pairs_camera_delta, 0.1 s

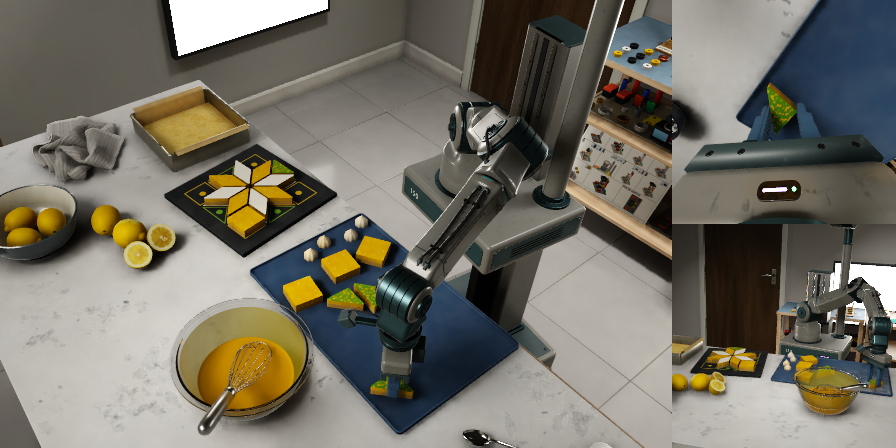R 102 274 1140, -1 75 67, 14 -66 74, 36. Base. Camera 1004, 1 -74 -67

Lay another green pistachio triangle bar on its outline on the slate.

position x=-6 y=-27 z=-8 rotation rx=+0.0 ry=-1.1 rz=-1.0 grip=-2 | base forward=+0 left=+0 turn_left=+0.0
